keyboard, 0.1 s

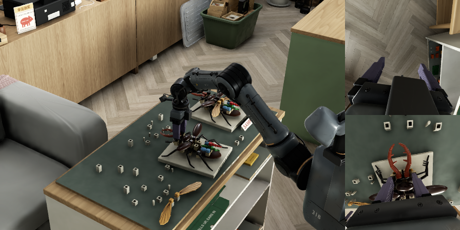R 51 1161 1696, 0 100 -1, 43 1 90, 50. L 193 1403 931, 0 100 0, -55 0 84, 94. Base. Camera 2110, 1 54 84, 100 -2 0

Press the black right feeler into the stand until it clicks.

R> x1
